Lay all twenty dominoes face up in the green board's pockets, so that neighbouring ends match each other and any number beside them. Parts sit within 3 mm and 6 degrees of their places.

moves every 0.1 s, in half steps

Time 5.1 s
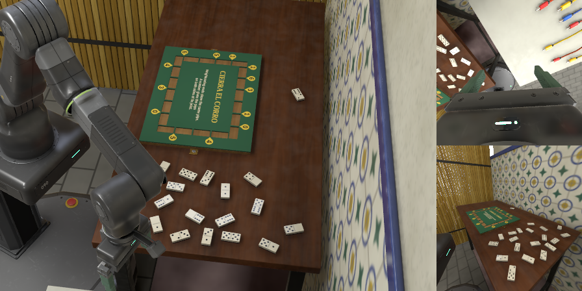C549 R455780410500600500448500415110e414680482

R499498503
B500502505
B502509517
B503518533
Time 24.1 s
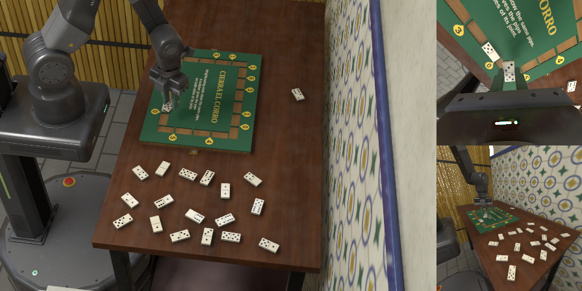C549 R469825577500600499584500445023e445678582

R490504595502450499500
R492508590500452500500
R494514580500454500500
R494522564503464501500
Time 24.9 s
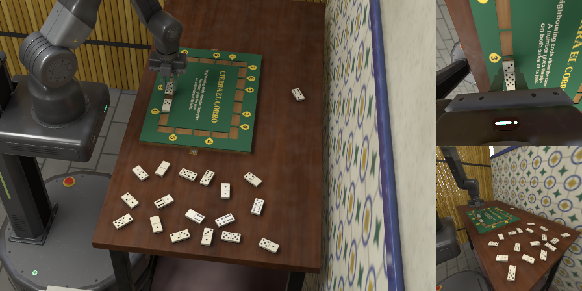C549 R467834602500600500599500487023e444685604

R497514499
R499506498
R499502498
hold
hold
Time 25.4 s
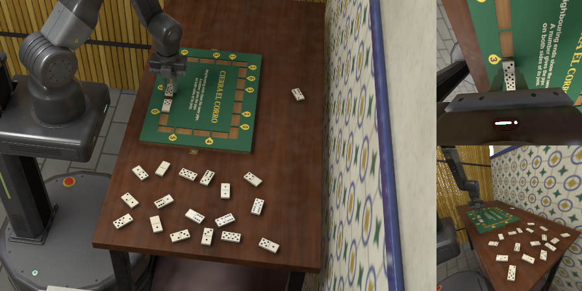C549 R467836602500600500599500486023e445687606

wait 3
R500498496
hold
R498500496
hold
hold
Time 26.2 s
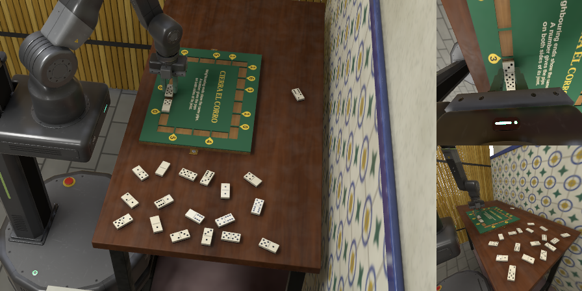C549 R467836601500600500599500486023e446687605

R499502498
R499508498
R497512499
R497510499
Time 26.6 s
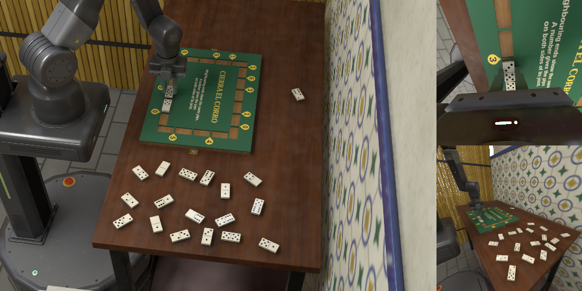C549 R467838601500600500599500486023e447689607

R499508498
R499506498
R499504498
hold
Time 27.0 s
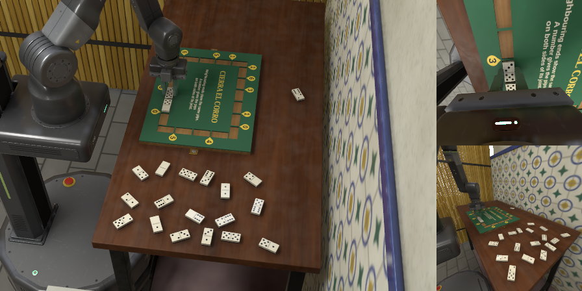C549 R467839601500600500599500486023e448690607

hold
R499500498500500500515
hold
hold
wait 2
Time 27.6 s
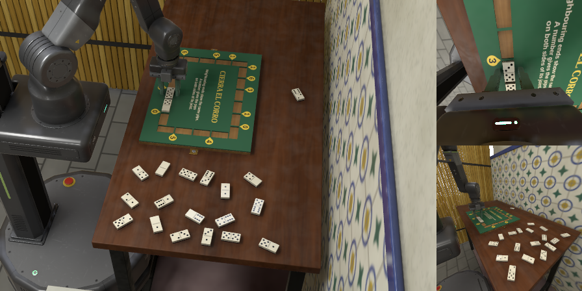C549 R467839601500600500599500486038e448690607

hold
R499490498
R499476498
R501462488
